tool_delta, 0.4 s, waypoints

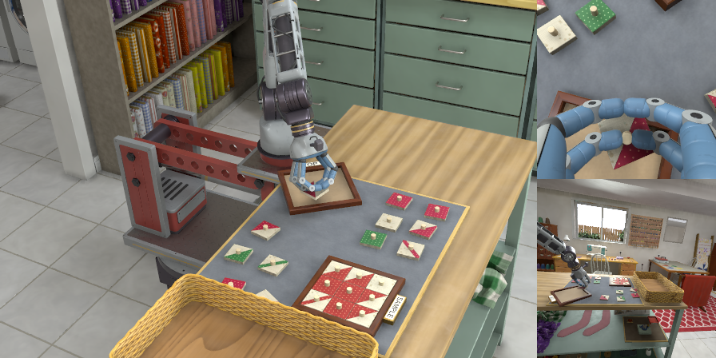R 64 1085 1533, 20 89 -42, -90 0 -43, 0, tips 18 -8 130, 18 5 130, -18 12 130, -18 -12 131. Base. Camera 1154, -3 56 83, 100 6 0

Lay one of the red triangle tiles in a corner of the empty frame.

R457439478525500453500t500501499i500498498m500496498r500503498 B500500500
